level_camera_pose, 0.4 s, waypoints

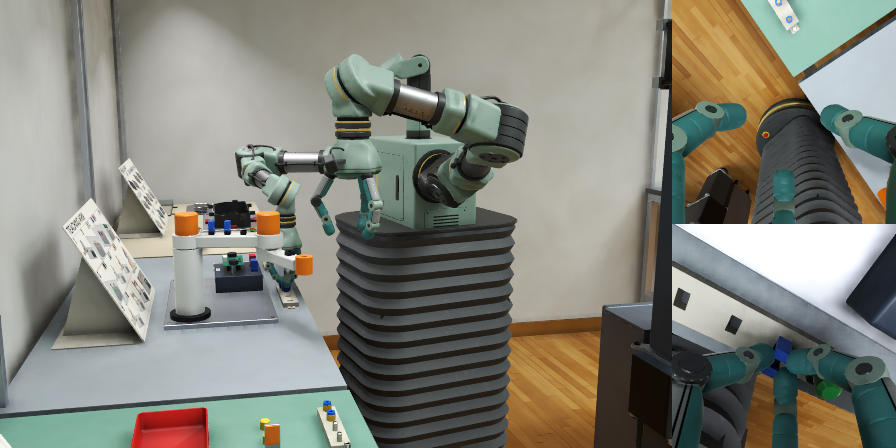R -138 494 1845, 0 100 0, -19 0 98, 8, tips 0 -16 144, 8 6 142, -7 5 142. L 27 224 1187, 0 100 0, -100 0 -10, 62, tips 0 38 146, 34 -19 147, -34 -19 147. Base. Camera 522, 0 18 98, 100 1 0
R466623711500600500481500598008t500500500i500500500m500500500 L507556547500600500400500490062t500500500i500500500m500500500 B500500500

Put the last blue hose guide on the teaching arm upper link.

R460608707499600499499501600001t500511496i497493497m503493498 L507556547500600500400500490061i500500499m500501500
